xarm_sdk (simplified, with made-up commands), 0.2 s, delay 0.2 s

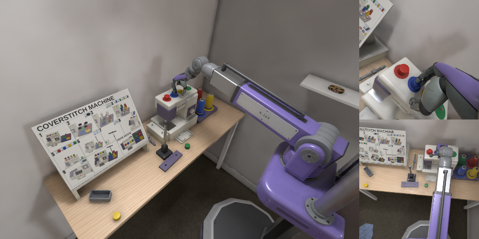R 736 -63 305, -4 0 -100, 100 3 -4, 39, tips 15 20 122, 24 74 123, 6 74 122, -9 31 78, -18 33 68. Base. Camera 203 705 921, 41 -63 -66, -79 -61 8
arm.set_servo_cartesian([736.3, -63.5, 305.1, -177.5, 0.1, 91.9])
arm.set_gripper_position(355)
arm.move_thumb(14.8, 20.3, 122.1)
arm.move_index(23.6, 74.2, 122.8)
arm.move_middle(6.1, 74.1, 121.8)
arm.move_ring(-8.9, 31.3, 77.8)
arm.move_little(-18.2, 32.6, 68.5)
base.move(0.0, 0.0, 0.0)

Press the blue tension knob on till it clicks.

arm.set_servo_cartesian([734.7, -64.0, 308.6, -175.8, 0.2, 92.0])
arm.set_gripper_position(361)
arm.move_thumb(14.7, 20.1, 122.1)
arm.move_index(23.8, 74.4, 123.0)
arm.move_middle(6.1, 75.1, 123.8)
arm.move_ring(-9.1, 31.5, 77.0)
arm.move_little(-18.2, 32.3, 70.0)
base.move(-0.1, 0.1, 0.0)
